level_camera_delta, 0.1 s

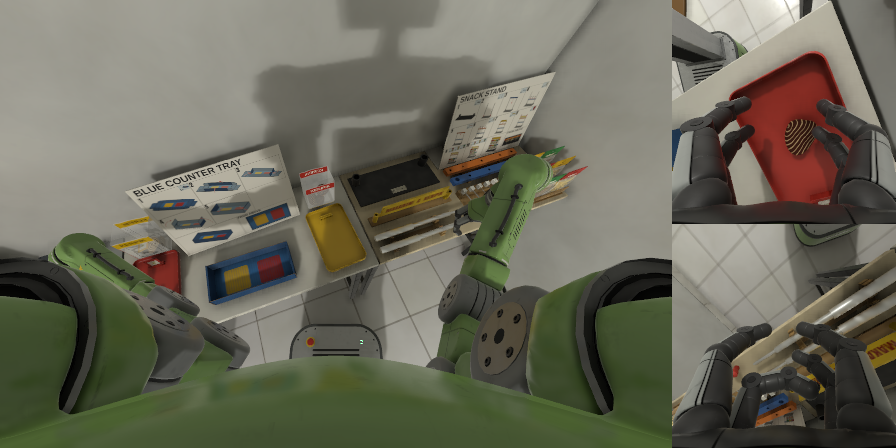R 400 652 331, 0 100 0, -96 0 26, 26, tips 18 -21 146, 18 22 146, -18 17 145, -18 22 97. L -572 765 128, 10 95 -30, -98 15 13, 72, tips 18 44 147, 18 -44 147, -18 -44 147, -18 44 147. Base. Head 0 62. Camera 813, 0 88 47, 100 0 0

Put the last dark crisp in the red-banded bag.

R500500500500500500501t500500500i500499501m501499499r500500500 L486504528525511507499t500500500i500501500m500500500r500500500 B500500500
